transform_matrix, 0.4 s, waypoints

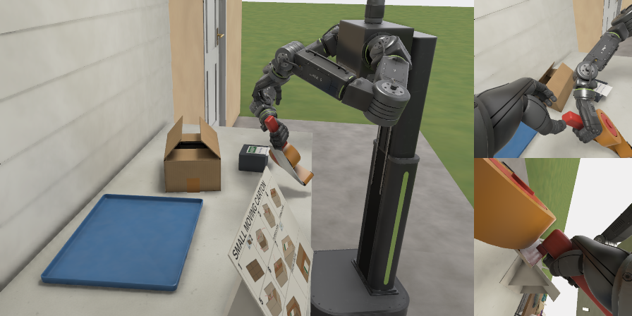R 420 197 215, 37 75 -55, -87 48 6, 0, tips 29 54 86, 16 27 65, 5 25 64, -7 22 63, -18 23 63. L 441 193 379, -22 -26 -94, -78 62 0, 37, tips 12 -15 104, 18 -64 105, 3 -64 105, -11 -64 102, -23 -66 92. Base. Camera 685 1495 746, -10 -91 -40, -99 10 1
right matrix: -0.309 -0.875 0.373 0.420 -0.458 0.480 0.748 0.197 -0.833 0.060 -0.549 0.215; gripper: 0.000; thumb: 0.029 0.054 0.086; index: 0.016 0.027 0.065; middle: 0.005 0.025 0.064; ring: -0.007 0.022 0.063; little: -0.018 0.023 0.063
left matrix: -0.585 -0.781 -0.216 0.441 -0.736 0.624 -0.264 0.193 0.341 0.004 -0.940 0.379; gripper: 0.037; thumb: 0.012 -0.015 0.104; index: 0.018 -0.064 0.105; middle: 0.003 -0.064 0.105; ring: -0.011 -0.064 0.102; little: -0.023 -0.066 0.092
base: 0.000 0.000 0.000

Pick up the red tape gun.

right matrix: -0.315 -0.875 0.368 0.420 -0.467 0.481 0.742 0.196 -0.826 0.062 -0.560 0.238; thumb: 0.027 0.068 0.074; index: 0.017 0.038 0.044; middle: 0.004 0.037 0.048; ring: -0.007 0.034 0.038; little: -0.019 0.034 0.036
left matrix: -0.586 -0.781 -0.216 0.441 -0.735 0.624 -0.264 0.193 0.341 0.004 -0.940 0.403; gripper: 0.036; index: 0.018 -0.065 0.105; ring: -0.011 -0.065 0.102
